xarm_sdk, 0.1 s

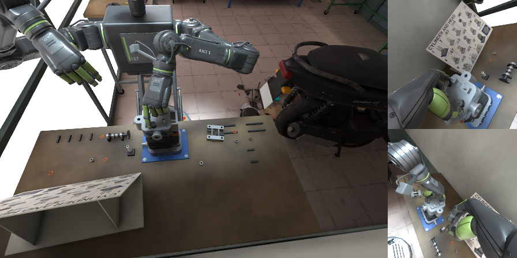R 422 -102 1141, -15 21 -97, 82 58 -1, 6, tips 15 37 124, 24 57 125, 6 57 126, -10 40 66, -22 40 59. L 466 59 1013, 2 2 -100, -90 44 -1, 48, tips 16 -10 125, 14 -100 124, 6 -45 63, -11 -43 56, -22 -42 51. Base. Camera 857 125 1498, -55 9 -83, 11 99 3
right.set_servo_cartesian([422.4, -102.0, 1141.1, -179.6, -15.0, 125.2])
right.set_gripper_position(49)
right.move_thumb(14.6, 36.7, 124.1)
right.move_index(23.5, 57.2, 124.9)
right.move_middle(5.8, 57.4, 125.5)
right.move_ring(-9.6, 40.3, 65.9)
right.move_little(-21.8, 39.6, 59.2)
left.set_servo_cartesian([466.0, 58.8, 1013.4, -179.5, 1.6, -116.0])
left.set_gripper_position(421)
left.move_thumb(16.4, -9.8, 124.7)
left.move_index(14.4, -99.7, 124.1)
left.move_middle(6.0, -44.9, 62.8)
left.move_ring(-10.5, -43.2, 55.8)
left.move_little(-22.0, -42.0, 51.2)
base.move(0.0, 0.0, 0.0)

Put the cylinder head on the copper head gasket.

right.set_servo_cartesian([422.1, -102.0, 1141.3, -179.6, -15.0, 125.2])
right.move_thumb(15.3, 37.3, 124.1)
right.move_index(24.3, 57.3, 125.5)
right.move_ring(-9.6, 40.3, 66.0)
right.move_little(-21.6, 39.6, 59.3)
left.set_servo_cartesian([467.1, 59.6, 1015.2, -179.2, 1.8, -115.5])
left.set_gripper_position(285)
left.move_thumb(20.9, -57.3, 110.6)
left.move_index(19.2, -40.9, 116.4)
left.move_middle(6.0, -45.0, 62.7)
left.move_ring(-10.3, -42.7, 55.9)
left.move_little(-21.3, -41.1, 52.0)
base.move(0.0, 0.1, 0.0)
